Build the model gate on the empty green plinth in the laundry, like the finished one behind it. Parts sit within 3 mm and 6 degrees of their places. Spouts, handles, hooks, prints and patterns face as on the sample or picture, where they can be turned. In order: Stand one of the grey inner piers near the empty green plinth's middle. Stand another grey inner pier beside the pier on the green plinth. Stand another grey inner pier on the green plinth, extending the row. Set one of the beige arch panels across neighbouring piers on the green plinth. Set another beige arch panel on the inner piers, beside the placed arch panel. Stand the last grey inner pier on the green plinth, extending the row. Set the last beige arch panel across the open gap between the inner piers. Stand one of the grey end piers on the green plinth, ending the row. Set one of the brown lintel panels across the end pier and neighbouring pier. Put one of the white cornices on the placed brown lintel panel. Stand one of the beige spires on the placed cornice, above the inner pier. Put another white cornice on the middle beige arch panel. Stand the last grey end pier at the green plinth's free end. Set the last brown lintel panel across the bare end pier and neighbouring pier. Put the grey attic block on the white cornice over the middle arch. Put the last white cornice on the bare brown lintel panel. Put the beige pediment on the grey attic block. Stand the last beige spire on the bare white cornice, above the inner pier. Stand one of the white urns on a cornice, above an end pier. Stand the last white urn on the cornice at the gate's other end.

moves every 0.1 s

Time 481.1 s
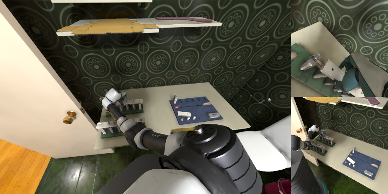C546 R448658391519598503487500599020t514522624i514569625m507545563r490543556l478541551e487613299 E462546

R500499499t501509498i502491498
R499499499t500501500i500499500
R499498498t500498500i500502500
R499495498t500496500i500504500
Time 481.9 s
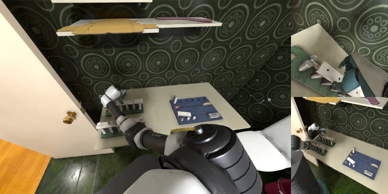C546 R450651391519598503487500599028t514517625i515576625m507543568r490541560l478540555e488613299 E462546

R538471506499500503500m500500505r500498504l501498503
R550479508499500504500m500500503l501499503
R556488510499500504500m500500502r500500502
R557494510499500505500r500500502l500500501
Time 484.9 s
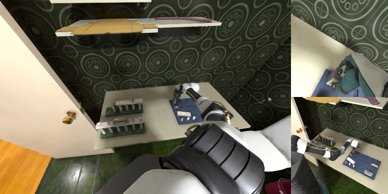C546 R570665414483598498486500599032t515514624i515579625m507543575r490540566l478539559e578595314 E462546

R498497498
hold
hold
hold
R499499498t500505500i500495500
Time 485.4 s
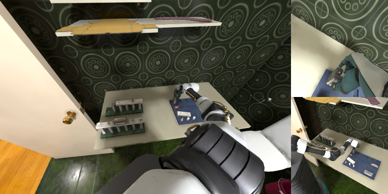C546 R570665414483599498486500599032t515514624i515579625m507543575r490540566l478539559e578595314 E462546

R499500498500499500500
Rt500505500i500495500
Rt500504500i500495500
Rt500504500i500495500
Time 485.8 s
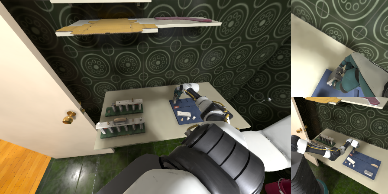C546 R570666414483598498485500599023t515520625i515572625m507543575r490540566l478539559e577595314 E462546

Rt500504500i500495500
Rt500501500i501500500
Rt500506499i501493499m500500499
Rt501513497i502486497m500500497r500500497l501500497
Rt502519495i503479494
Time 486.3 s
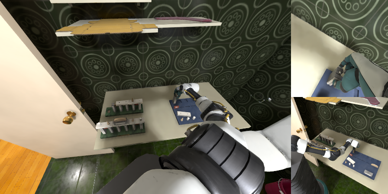C546 R570666414483598498485500599020t515522624i515571626m507543573r490540565l479539559e577595314 E462546

R499493499t502519495m500500497r500500497
R499487499t502520495i502479494m500500497r500500497l501500498
R498479499t502521495i502479494m500500497l501500498
R495474498t502522494i502478494m500500497r500500497l500500498
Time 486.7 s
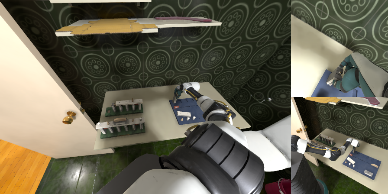C546 R569662414483599498485500599019t515522624i515570625m507543569r490540561l479539555e580593313 E462546

R485465495m500500497r500500497l500500498
R471462493m500500497l500500498
R456469490m500500497r500501498l500501498
R447480489
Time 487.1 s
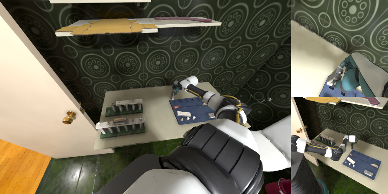C546 R558650412483599498485500599019t515523624i514570625m507544565r491540558l479540553e587583312 E462546

R444488490m500501498r499501499l500501499
R442490494
R441491496r499501499l500501499
R441491497
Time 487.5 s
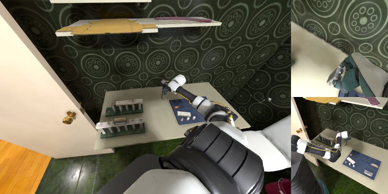C546 R535646410483599498486500599019t515523624i514570625m507544563r490541557l478541552e578597311 E462546

R442491497
R442492498m500501499r500502499
R442492499500501500500
R442492499
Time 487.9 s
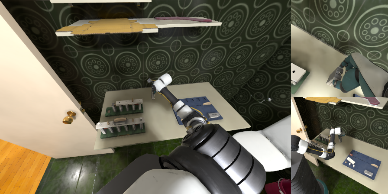C546 R514644409483598498486500599020t515523624i514570625m507545563r490543556l478541551e555612313 E462546

R443491499
R443491499
R443491499
R444491499
